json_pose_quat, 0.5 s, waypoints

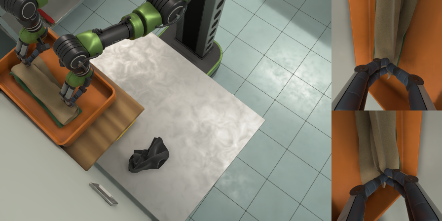R 788 -119 1209, 66 -2 -75, 75 -4 66, 0, tips 0 -7 145, 12 3 147, -12 3 146. L 793 105 1205, 66 -2 -75, -75 3 -66, 0, tips 0 8 145, 12 -3 147, -12 -4 146. Base. Camera 815 556 2141, -21 -19 -96, -66 76 0
{"right": {"position": [0.788, -0.119, 1.209], "rotation": [0.253, 0.676, 0.647, 0.246], "gripper": 0.000, "thumb": [0.000, -0.007, 0.145], "index": [0.012, 0.003, 0.147], "middle": [-0.012, 0.003, 0.146]}, "left": {"position": [0.793, 0.105, 1.205], "rotation": [0.244, -0.650, 0.674, -0.251], "gripper": 0.000, "thumb": [0.000, 0.008, 0.145], "index": [0.012, -0.003, 0.147], "middle": [-0.012, -0.004, 0.146]}, "base": [0.000, 0.000, 0.000]}

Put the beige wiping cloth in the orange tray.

{"right": {"position": [0.771, -0.118, 1.198], "rotation": [0.252, 0.676, 0.647, 0.245], "thumb": [0.000, 0.017, 0.131], "index": [0.012, -0.018, 0.136], "middle": [-0.012, -0.015, 0.137]}, "left": {"position": [0.779, 0.105, 1.198], "rotation": [0.244, -0.650, 0.674, -0.250], "thumb": [0.000, -0.017, 0.131], "index": [0.012, 0.017, 0.136], "middle": [-0.012, 0.016, 0.136]}}
